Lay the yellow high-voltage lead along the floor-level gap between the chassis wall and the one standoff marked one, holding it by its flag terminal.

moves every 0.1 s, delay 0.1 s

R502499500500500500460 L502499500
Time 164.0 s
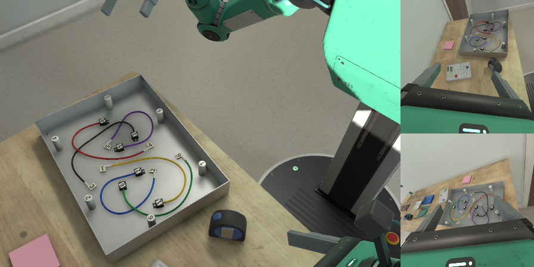C552 R461623422464542417422535552110e512682498 L521625296429556544568539562110e628658270

R501500499501499500460
R500502496502498501460
R498507491503496502460
R497512485505493502462
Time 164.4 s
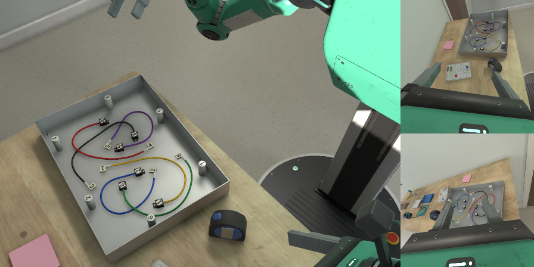C552 R461624421465544417421533551052e511681498 L521624296429556544569539562110e628658270

R495517479508490502500
R493521475510487503500
R492523473510486504500
R492523472510486505500
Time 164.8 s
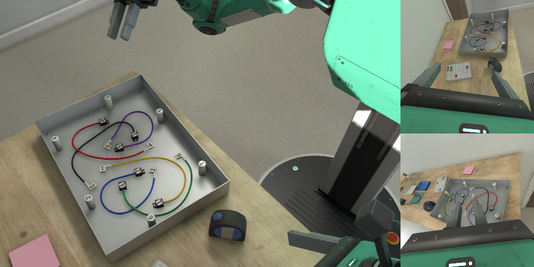C552 R458632412477553418412525541024e508678499 L521625296429556544569539562110e628658270

R493523472511486505500
R493523472511486504500
R492523472511486504500
R492524472511486504500
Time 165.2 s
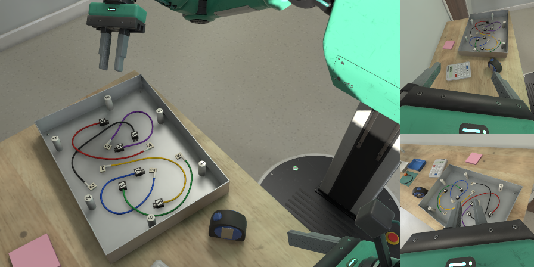C552 R454643399490564424404514524024e499669500 L521624296429556544569539562110e628658270

R493524472511486504500
R493525472511485504500
R492525473511485505500e473482479
R492524473510486505500
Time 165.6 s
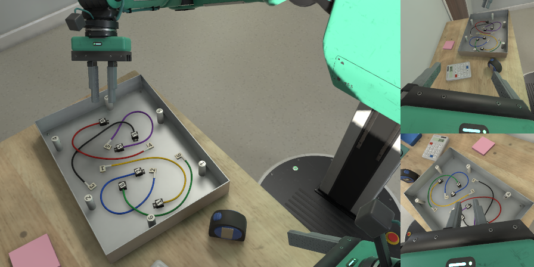C552 R450654387502576435400506504024e487656497 L521624296429556544569539562110e628658270

R493524473510486504500
R494523474510486504500
R494521477510487504500
R495518480508489503500
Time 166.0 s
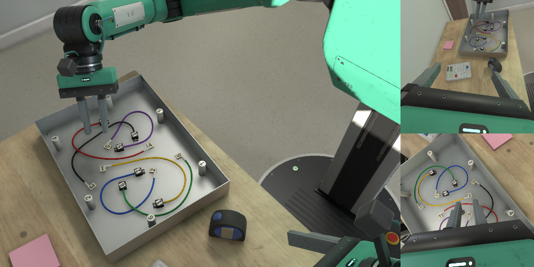C552 R446665376510585448401501483024e478655483 L521625296429556544569538562110e628658270

R497513485506492502500
R499509491504495502500 L501499501
R500504496
hold
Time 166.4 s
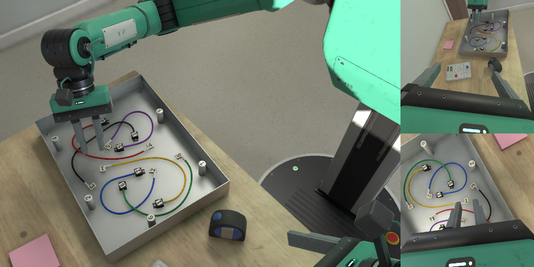C552 R445671370513589456404500473024e475657472 L520625296429556544569538562110e628658270

hold
L502499500
hold
R502498500
hold
R502498500
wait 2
R504508497
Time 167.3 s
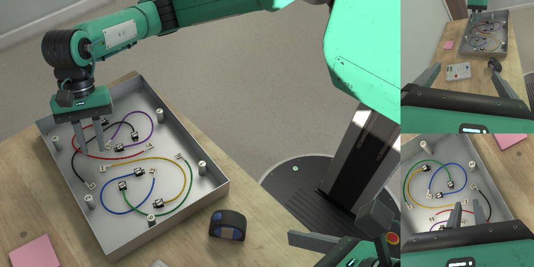C552 R445671370512589456404500473024e474657472 L521625296429556544569538562110e628658270

R506518493501501501500
R507524490501502501500
R507524491500502500500
R506521494
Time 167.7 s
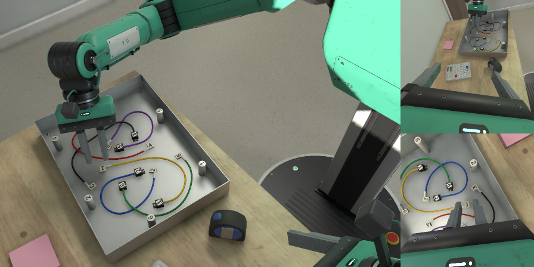C552 R446677367511589457403500475024e476660471 L521625296429556544569538562110e628658270

R503516498
R501509499
R501504500
hold
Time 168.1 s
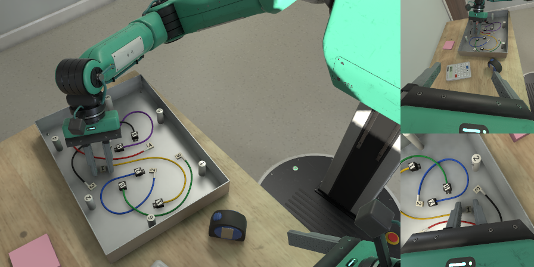C552 R448685366511589456403500476024e477663471 L521624296429556544569539562110e628658270

R501500501500501501476
hold
R501500500500500500500
hold
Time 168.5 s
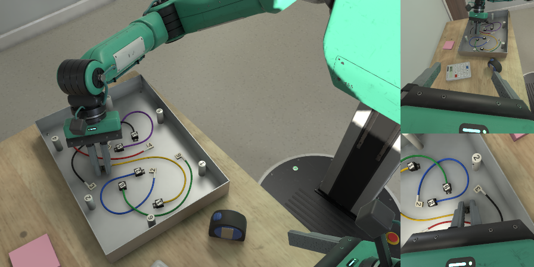C552 R448685366511589456403500476011e477663471 L521624296429556544569539562110e628658270

hold
hold
R503495500500499501500
R505489499e499501494
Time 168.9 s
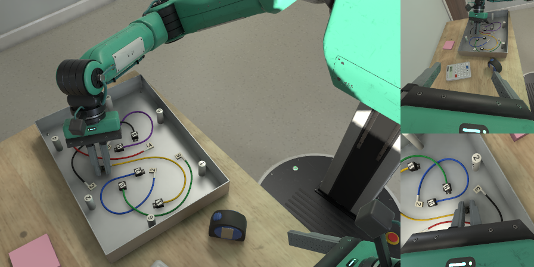C552 R448685366511589456403500476011e477663471 L521625296429556544569538562110e628658270

R508480498500501500500
R511473496500504500500
R514468494500507500500
R517464492500509500500
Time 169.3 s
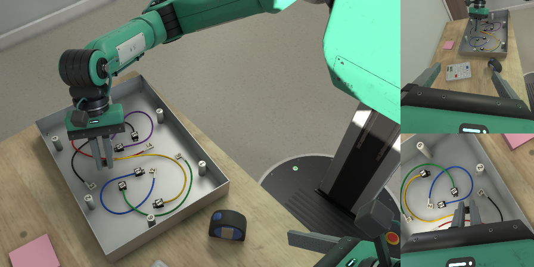C552 R451676364509589456402500479011e476662470 L521624296429556544569539562110e628658270

R522462491500512500500
R526461489499514500500
R528461488499515500500
R529460488499515500500
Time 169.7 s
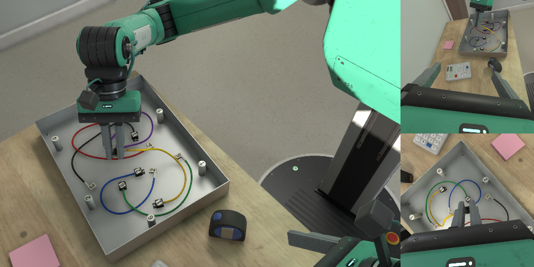C552 R460661360500589455400499498011e473659465 L521625296429556544569538562110e628658270

R529460488499516500500e486480476
R529461489500516499500e481465481
R528461490500516499500e480457483
R528463490499515500500e483457480
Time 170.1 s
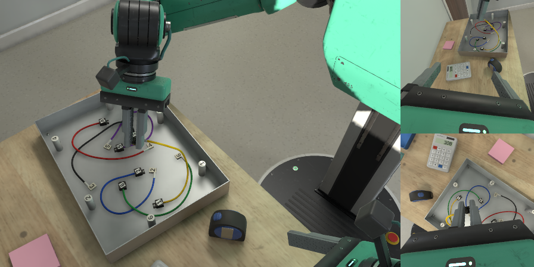C552 R472644356490589456402499521011e467650456 L521625296429556544569538562110e628658270

R526469492499515500500e486459483
R523477497499515499500e491464485
R516492505500515499500e495474496
R510506512500515500500e497483510
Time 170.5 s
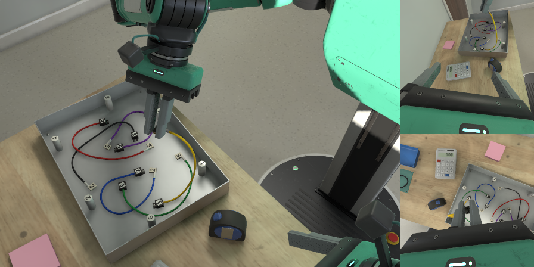C552 R482633353480589459410499543011e461633449 L521624296429556544569538562110e628658270

R505520518499514500500e501491520
R502528523499514500500e503501526
R501531524500514499500
R500532525500514500500
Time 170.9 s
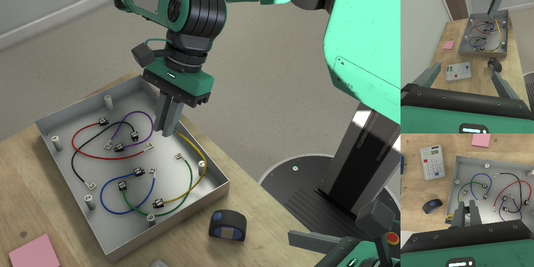C552 R484643361472589464421500562011e461628456 L521625296429556544569539562110e628658270

R500533524500514500500
R501534525500514500500
R500533525500514500500
R500532524500513500500
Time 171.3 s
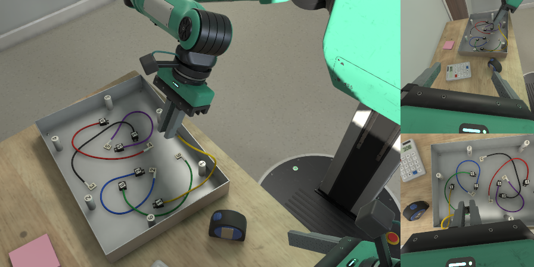C552 R483657372465589471436500577011e464633467 L521624296429556544569539562110e628658270

R499531522500512500500
R498530521501510500500
R497528518501508500500
R496526516500506500500
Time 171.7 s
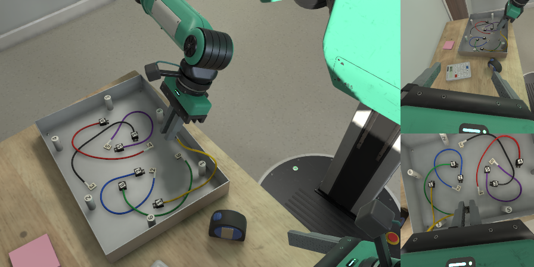C552 R482671381461589478450500587011e468636476 L521624296429556544569538562110e628658270

R495524514500504500500
R494521513500503500500
R494517512
R495513511500501501500
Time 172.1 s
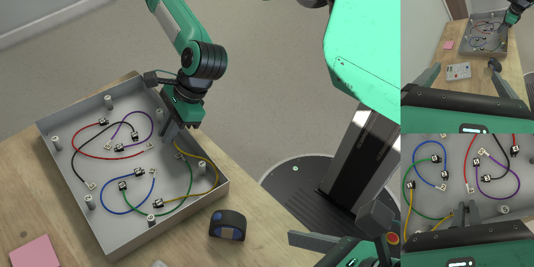C552 R479681386460589480455500589011e471636484 L521625296429556544569538562110e628658270

R496508510500501501500
R497505509500501500500
R497502507
R498501506
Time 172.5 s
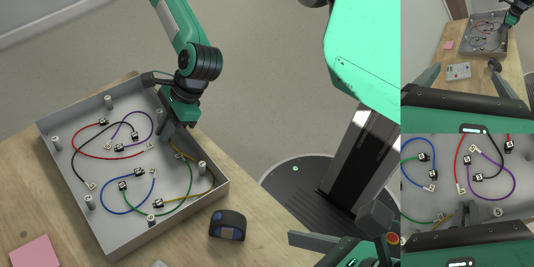C552 R477685390459589481456500590011e473634489 L521625296429556544569538562110e628658270

R499500503
hold
hold
hold
R501498500500500500510
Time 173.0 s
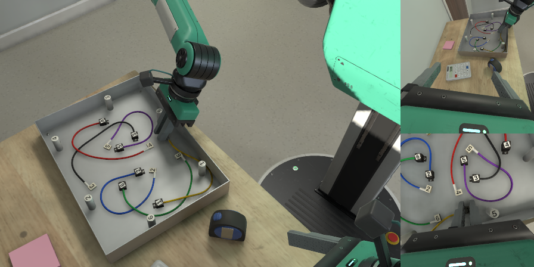C552 R477685391459589481456500590011e474633491 L521625296429556544569538562110e628658270

R501499500500500500508
hold
R502499501
R502497501
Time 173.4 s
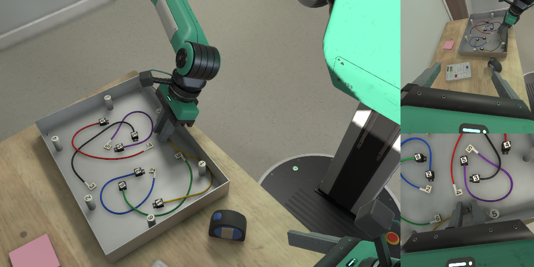C552 R476685391459589481456500590019e474633491 L521625296429556544569538562110e628658270

R503493501
R504487501
R506479502
R507471503
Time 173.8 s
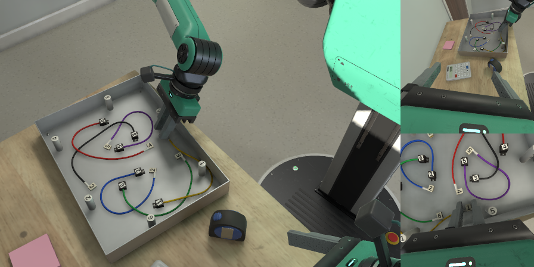C552 R478682392459589481456500590019e474632491 L521625296429556544569538562110e628658270

R507464503
R504459501500500500540
R499457499500500500540
R496459497500500500540
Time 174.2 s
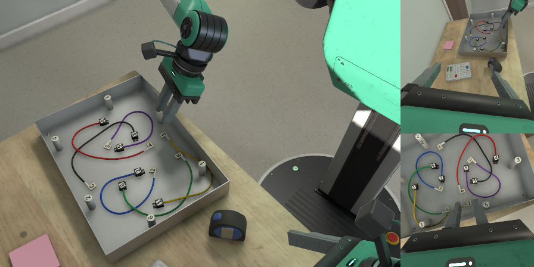C552 R479666393459589480456500590038e473628491 L521624296429556544569539562110e628658270

R495462497500501500522
R496469498
R498479498
R499489499
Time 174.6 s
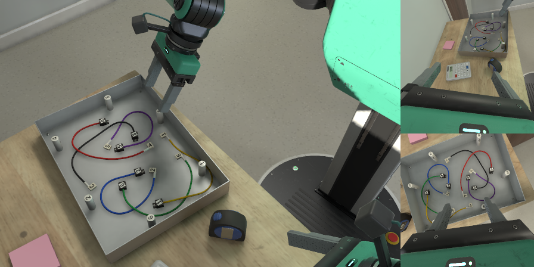C552 R477652392459589481457500590070e471626488 L521625296429556544569538562110e628658270

hold
hold
hold
hold
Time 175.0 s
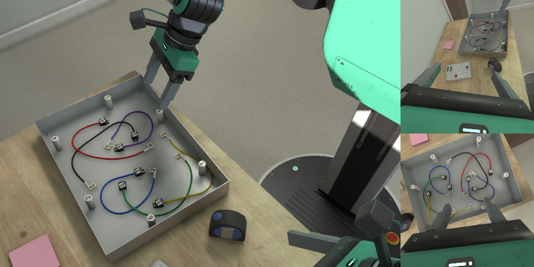C552 R477650391459589481457500590070e470625486 L521625296429556544569538562110e628658270

hold
hold
hold
hold
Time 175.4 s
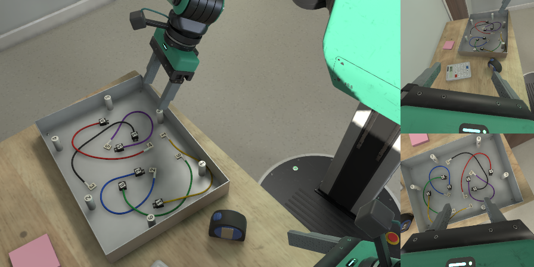C552 R477650391459589481457500590070e470625486 L521625296429556544569538562110e628658270

hold
hold
hold
hold
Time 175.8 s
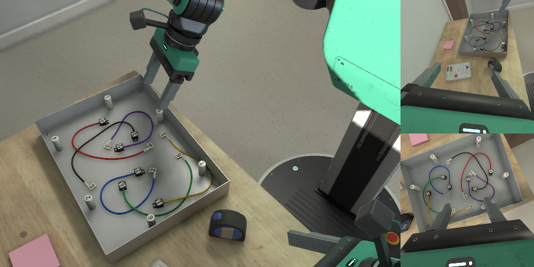C552 R477650391459589481457500590070e470625486 L521625296429556544569539562110e628658270

done
